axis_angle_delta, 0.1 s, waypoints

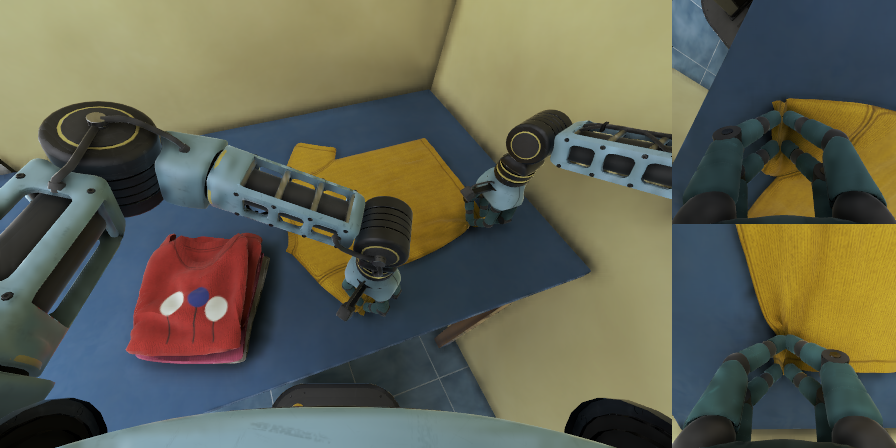R 488 -316 17, 1 0 -100, 95 32 1, 0, tips 18 -3 131, 19 6 131, -19 7 132, -19 -9 132. L 313 -60 16, 1 -1 -100, 58 82 0, 0, tips 19 6 131, 19 -10 131, -19 -12 131, -19 3 131. Base. Head 0 56. Camera 123 -1 537, 56 0 -83, 0 -100 0

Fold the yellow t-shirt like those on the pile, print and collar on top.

right position: 0.2 0.0 0.4; rotation: 0.35 0.94 0.01 0.2; thumb: 0.0 2.8 -2.0; index: 0.0 -4.0 -3.3; middle: 0.0 -4.0 -3.3; ring: 0.0 4.2 -3.5
left position: 0.6 0.2 2.2; rotation: -0.24 0.49 -0.84 0.8; thumb: 0.0 -2.7 -1.9; index: 0.0 4.1 -3.2; middle: 0.0 4.1 -3.0; ring: 0.0 -3.7 -3.3
head: -0.2 -0.1
